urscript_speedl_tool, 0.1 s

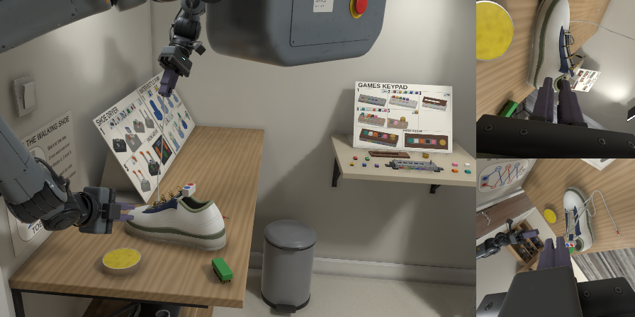R -200 291 1266, -26 79 -56, 47 60 65, 5. L -240 492 911, 41 45 79, 4 -88 48, 12. Base. Camera 648, 1 36 93, 100 -3 0

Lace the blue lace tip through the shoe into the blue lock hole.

speedl(in_tool([0.037, 0.159, 0.179, -0.52, 0.08, 0.23]), a=5) # right
rq_move(249) # right
speedl(in_tool([0.000, 0.000, 0.000, 0.00, 0.00, 0.00]), a=5) # left
rq_move(222) # left
set_base([0.000, 0.000, 0.00])
